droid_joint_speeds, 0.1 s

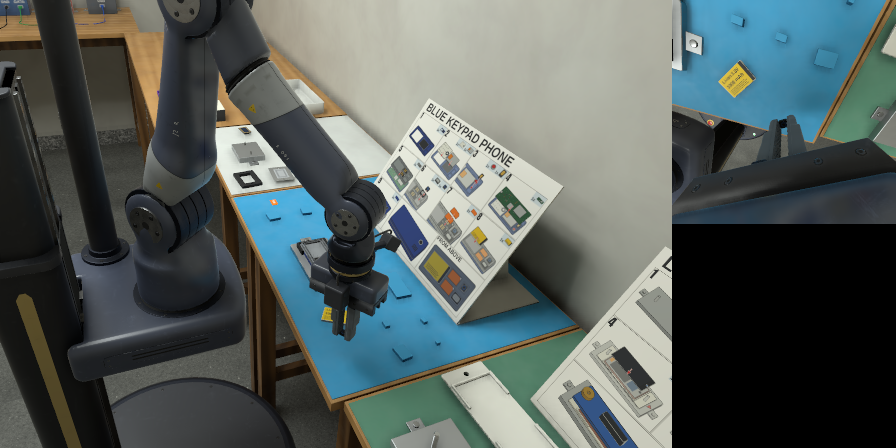R joints 48 21 111 0 47 -83, 282 -245 860, 0 -1 -100, 58 -82 0, 12. Torso joints 426. Base. Camera -4 -788 1460, 36 76 -55, 92 -39 7

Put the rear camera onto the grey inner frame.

[-0.78, -0.34, 0.28, 0.02, 0.02, 1.58, 0.90, 0.000, 0.000, 0.000, 0.00]
